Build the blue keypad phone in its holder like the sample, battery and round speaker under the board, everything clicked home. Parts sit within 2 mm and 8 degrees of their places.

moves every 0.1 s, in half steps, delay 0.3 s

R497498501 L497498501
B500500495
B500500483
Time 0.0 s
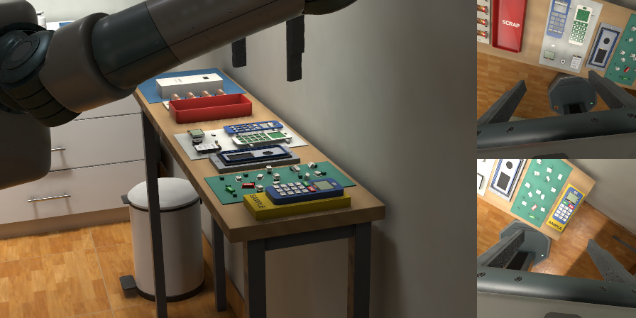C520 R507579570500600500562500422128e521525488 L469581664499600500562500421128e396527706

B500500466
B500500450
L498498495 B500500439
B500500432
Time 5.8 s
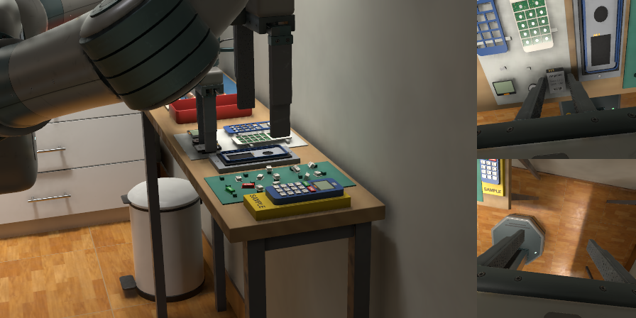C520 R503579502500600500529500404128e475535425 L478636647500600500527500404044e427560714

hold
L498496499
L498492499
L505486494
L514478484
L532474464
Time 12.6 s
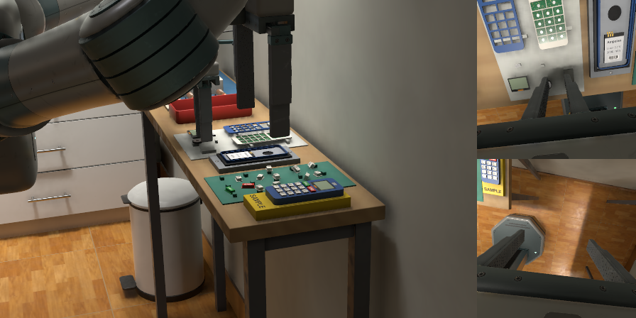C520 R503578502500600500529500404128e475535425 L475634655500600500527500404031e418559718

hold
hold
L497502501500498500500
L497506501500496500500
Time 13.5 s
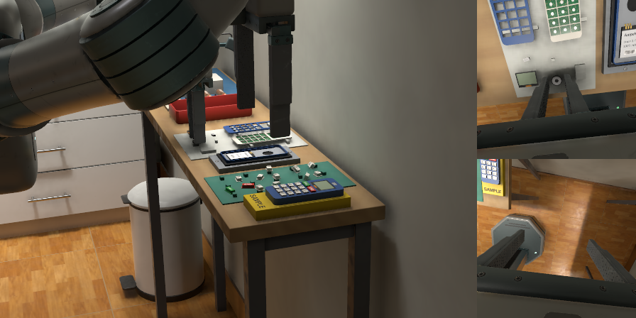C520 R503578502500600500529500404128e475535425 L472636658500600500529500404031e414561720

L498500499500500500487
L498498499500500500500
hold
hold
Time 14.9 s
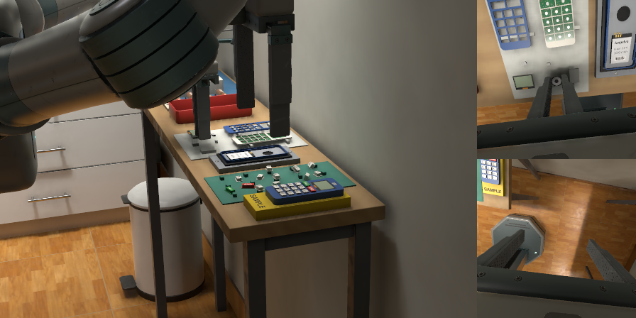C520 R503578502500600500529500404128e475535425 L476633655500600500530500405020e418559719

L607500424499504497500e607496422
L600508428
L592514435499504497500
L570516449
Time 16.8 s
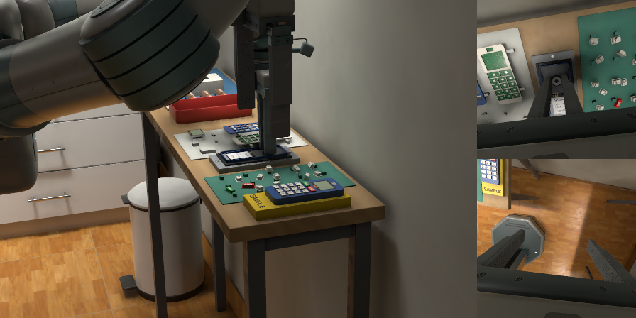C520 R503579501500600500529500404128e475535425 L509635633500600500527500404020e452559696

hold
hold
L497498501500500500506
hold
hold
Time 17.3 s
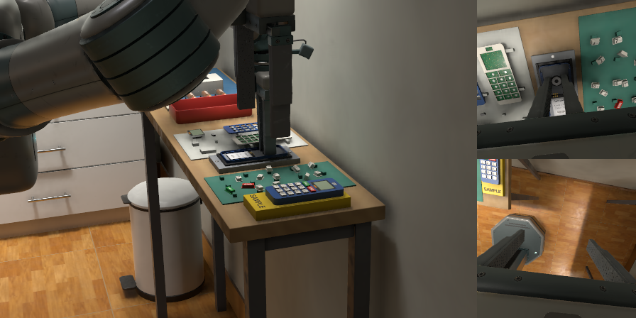C520 R503579501500600500529500404128e475535425 L509636633501600500527500404020e452559696

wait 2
L499490502
L498482504
L498478519
L495482539500500500539
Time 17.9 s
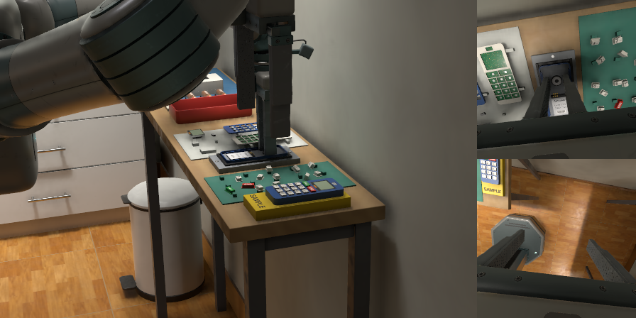C520 R503579501500600500529500404128e475535425 L509635633501600500527500404026e452559696

L492488578500498500500
L490494610500496500500
L488504629500494500500e433504557
L488514629
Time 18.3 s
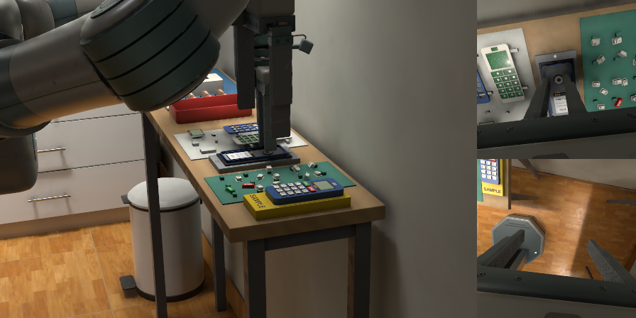C520 R503579501500600500529500404128e475535425 L509633635501600500527500404038e450558697

L489516603
L493514572500498500500
L495510539
hold
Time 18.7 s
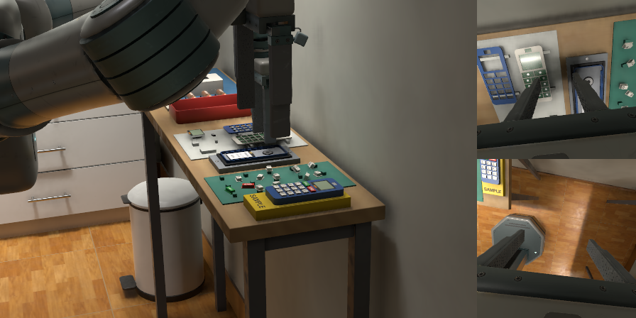C520 R503578502500600500529500404128e475535425 L507633652500600500529500404065e441558705

hold
hold
hold
L498502499
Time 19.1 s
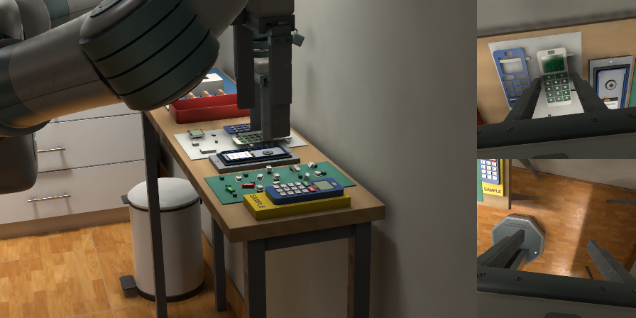C520 R503579502500600500529500404128e475535425 L507635661500600500530500405065e436560709

L498506499
L498508499
L497506501
hold
hold
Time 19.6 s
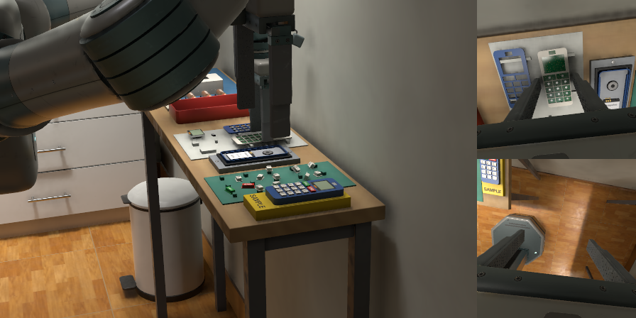C520 R503579502500600500529500404128e475535425 L507636661500600500530500405065e436560709

L498500499500500500486
hold
hold
hold
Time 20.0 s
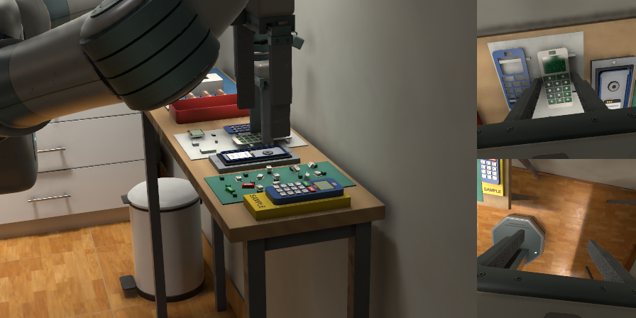C520 R503579502500600500529500404128e475535425 L507637662500600500530500405063e436561709

L497496501
L497492501
L496486494
L496482480
L491480458
L487478430500502500500
L483478406
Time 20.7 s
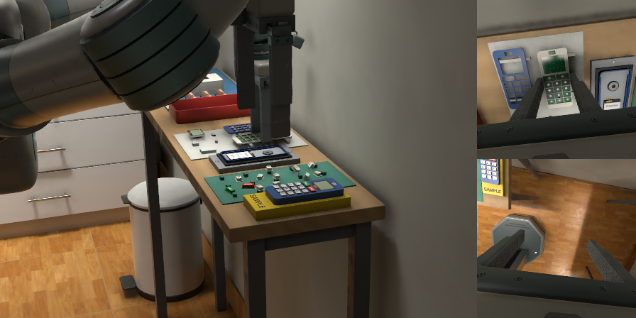C520 R503579502500600500529500404128e475535425 L507636661500600500530500405054e436560709

L479480390499504502500
L478488388499504502500e554488455
L480494393499504502500e552490456
L483500410
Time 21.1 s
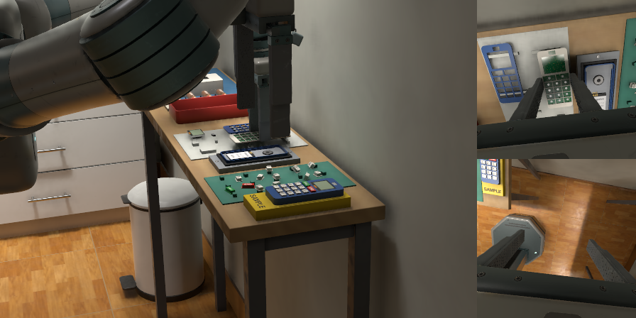C520 R503578502500600500529500404128e475535425 L505633653500600500530500405054e439559706

L486504436
L490504460
L493506481498502499500
hold
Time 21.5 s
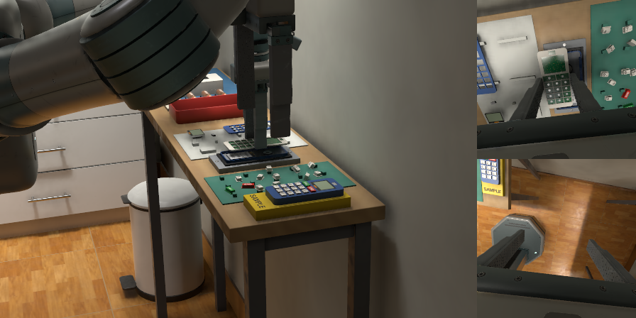C520 R503579501500600500529500404128e475535425 L503632636500600500528501404054e447557700

L496504498
hold
hold
L499500502
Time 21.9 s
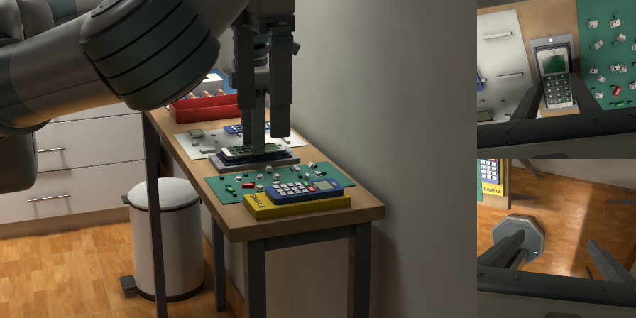C520 R503579501500600500529500404128e475535425 L502633631500600500527500404054e449557698

hold
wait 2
L497500501
L497502501
hold
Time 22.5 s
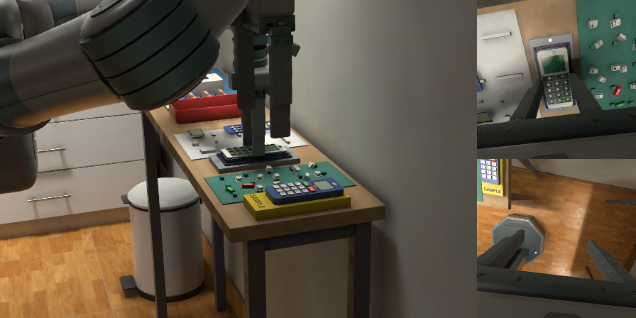C520 R503579501500600500529500404128e475535425 L502633631500600500527500404054e449558698

hold
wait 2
L500498500501500498510
L500498500501500498505
hold
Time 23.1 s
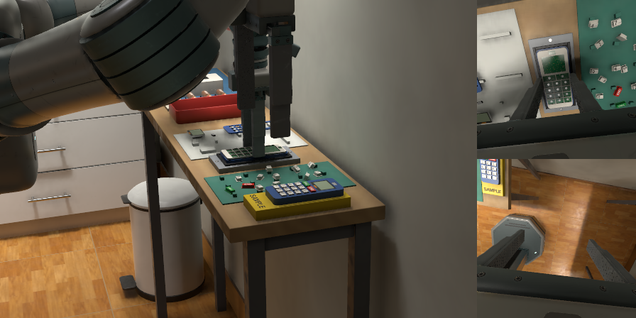C520 R503579501500600500529500404128e475535425 L502634631500600500527500404054e449558698

L497498501500500500500
L497496501
L497488501
L497484501
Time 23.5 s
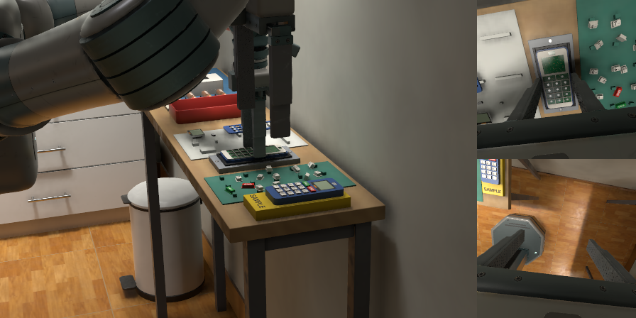C520 R503579501500600500529500404128e475535425 L502634631500600500527500404059e450558698

hold
hold
hold
L497498501500500500460
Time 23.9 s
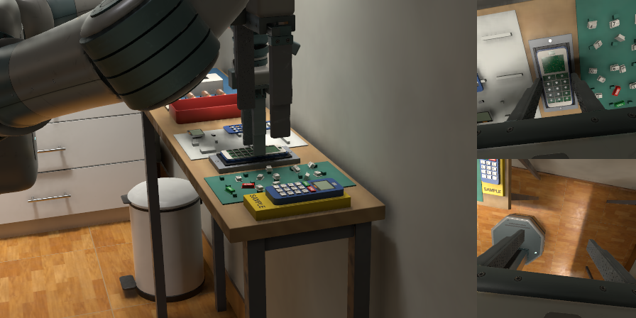C520 R503579501500600500529500404128e475535425 L502632631500600500527500404059e450557698

L497498501500500500460
L497498501500500500466
hold
L497500501
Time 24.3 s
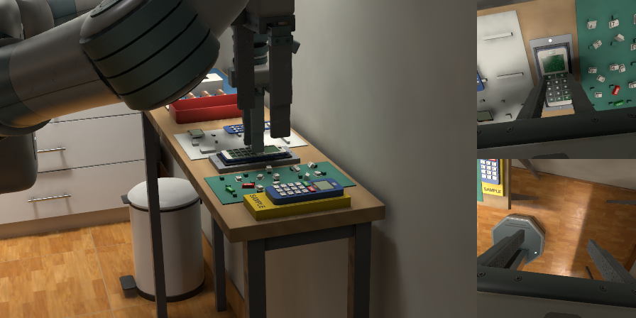C520 R503579501500600500529500404128e475535425 L502632631500600500527500404026e449557698

L497506501
L497512501
L497516501
L497516501
L497516501
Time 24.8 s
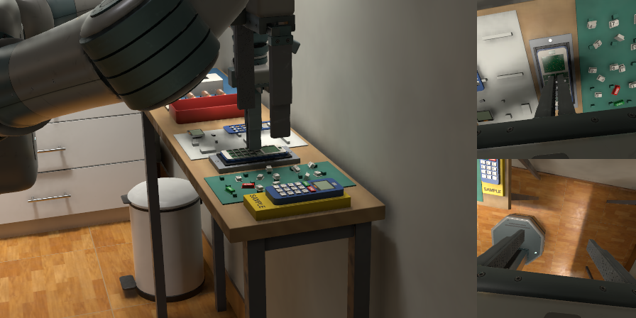C520 R503579501500600500529500404128e475535425 L502632631500600500527500404006e450557698

L497520501
L497526501
L497530501
hold
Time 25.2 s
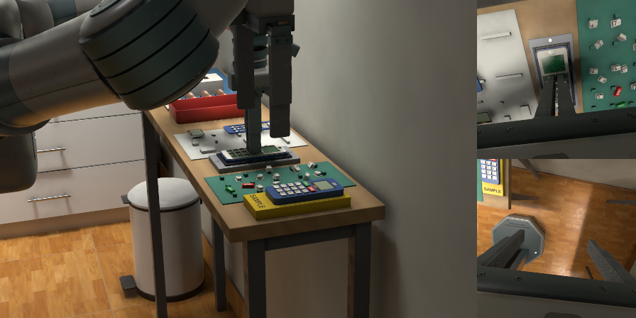C520 R503578501500600500529500404128e475535425 L502634631500600500527500404006e450558698

hold
hold
L497514501
L497502501
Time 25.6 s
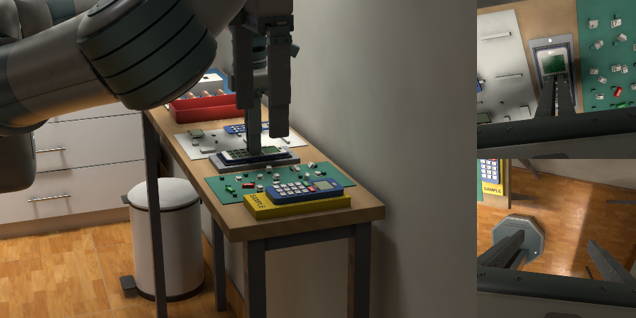C520 R502579501500600500529500404128e475535425 L502634631501600500527500404006e450559698

L497494501
L496490503
L491488515500498500500
L482486534500496500513
L467488564500492500500e447492546
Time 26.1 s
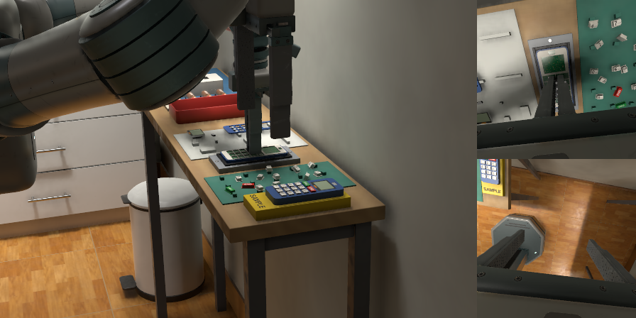C520 R503579501500600500529500404128e475535425 L502634631500600500527500404006e450558697

L455494591500488500500e424494563
L445500616500484500500
L440502627500484500500
L439508630500482500500
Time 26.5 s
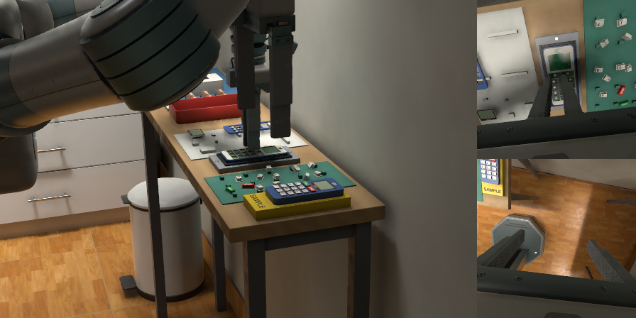C520 R503579501500600500529500404128e475535425 L500632634500600500529500404019e447558700

L439512630500484500500
L441518625500484500500e392514555
L446520614500486500500
L457518586500488500500
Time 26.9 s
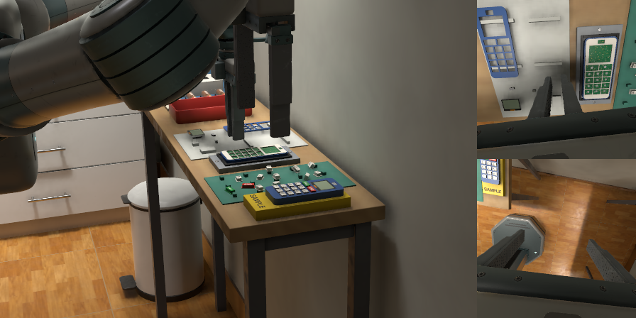C520 R503578502500600500529500404128e475535425 L492633653500600500537500407019e430558712

L470514559502492501500
L483508532
hold
hold
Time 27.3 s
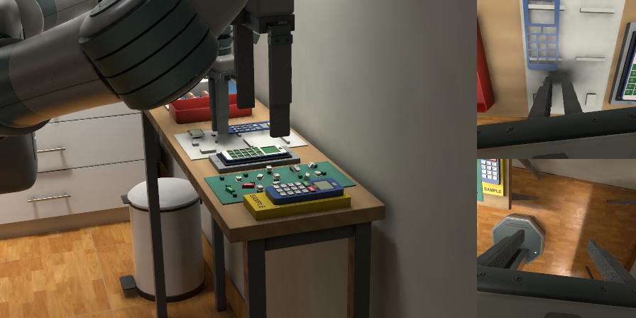C520 R503578502500600500529500404128e475535425 L483636671500600499544499410019e414560720

hold
hold
L498502499
L498506499
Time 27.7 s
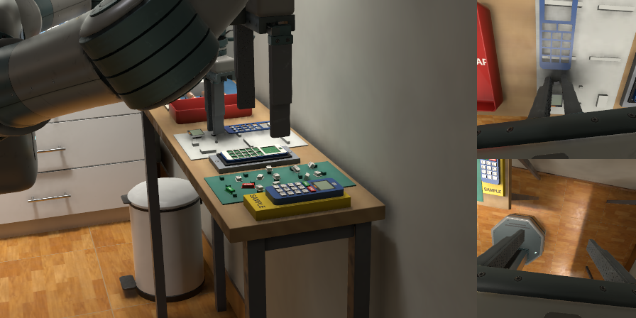C520 R503578502500600500529500404128e475535425 L481637675500600500546500411019e410561722

L498508499
L497508501
hold
hold
hold
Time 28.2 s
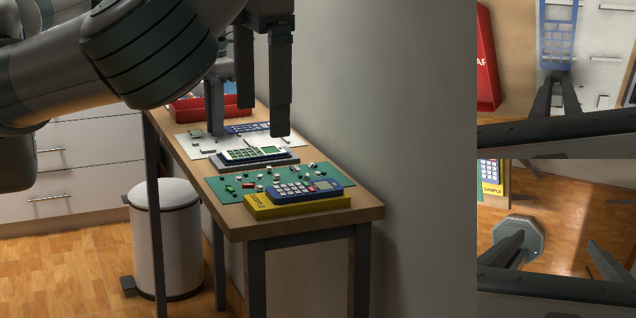C520 R503578502500600500529500404128e475535425 L481638675500600500546501411019e411561722

L498498499500500500491
hold
hold
hold
L498496499
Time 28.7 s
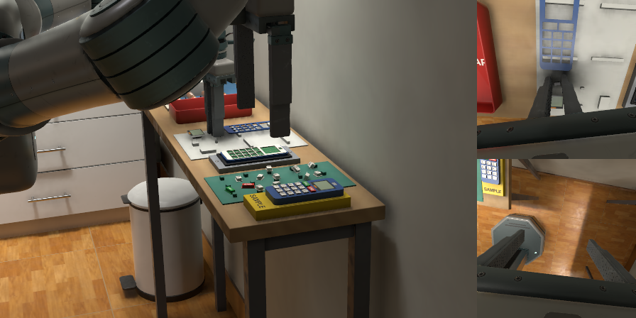C520 R503578502500600500529500404128e475535425 L481639675500600500546501411019e410562722

L498492499500500500497
L503484493500500500507
L512478484500502500500
L528472464500504500500
L549466443500508500500
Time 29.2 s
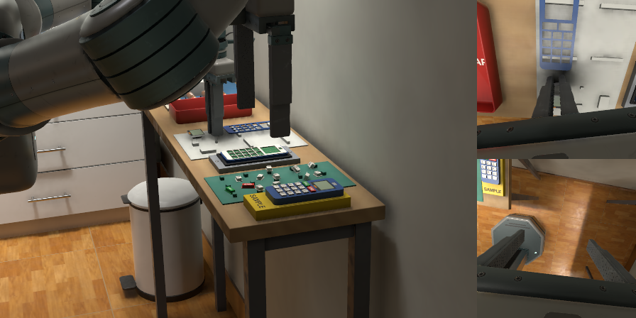C520 R503578502500600500529500404128e475535425 L481638675499600500546501411011e411562722

L565464422501512498500e590476459
L578466411501514498500
L583472404499514497500
L584478402498514499500
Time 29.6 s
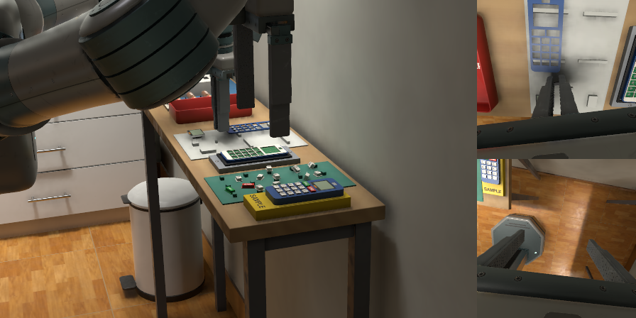C520 R503578502500600500529500404128e475535425 L486634670499600500543501410011e416560720

L582486402498514499500
L582494402500514500500
L580504405501514498500e600498419
L576510410501512498500
